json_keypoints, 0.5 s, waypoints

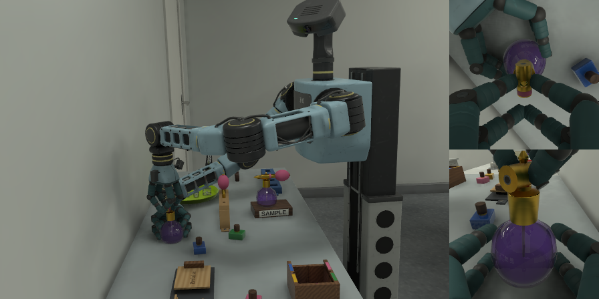R 533 56 32, -3 98 -21, 100 4 0, 54, tips 18 -35 131, 19 35 131, -19 38 131, -19 -39 131. L 544 76 110, 0 -1 -100, -81 59 -1, 9, tips 19 12 129, 19 -13 130, -19 -4 127, -19 5 127. Base. Camera 466 1293 531, -8 -98 -21, -100 9 -4
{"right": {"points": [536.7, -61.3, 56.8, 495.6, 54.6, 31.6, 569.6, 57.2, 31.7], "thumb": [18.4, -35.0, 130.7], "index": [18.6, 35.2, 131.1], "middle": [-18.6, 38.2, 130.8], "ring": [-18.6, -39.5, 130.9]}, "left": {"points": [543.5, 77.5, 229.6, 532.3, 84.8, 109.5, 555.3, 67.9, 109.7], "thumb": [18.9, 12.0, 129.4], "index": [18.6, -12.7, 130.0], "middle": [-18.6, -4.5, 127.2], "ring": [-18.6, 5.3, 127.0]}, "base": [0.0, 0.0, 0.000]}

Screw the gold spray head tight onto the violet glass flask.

{"right": {"points": [536.3, -61.3, 55.7, 502.5, 54.9, 30.5, 561.6, 57.1, 30.7], "thumb": [18.7, -15.6, 126.9], "index": [19.6, 4.2, 122.1], "middle": [-17.6, 8.2, 123.1], "ring": [-17.6, -8.6, 123.9]}, "left": {"points": [543.0, 77.9, 228.9, 530.9, 84.9, 108.8, 555.6, 68.5, 109.0], "thumb": [18.9, 14.4, 129.5], "index": [18.6, -14.9, 130.1], "middle": [-18.6, -6.7, 127.3], "ring": [-18.6, 7.5, 127.2]}, "base": [-0.1, -0.1, 0.000]}
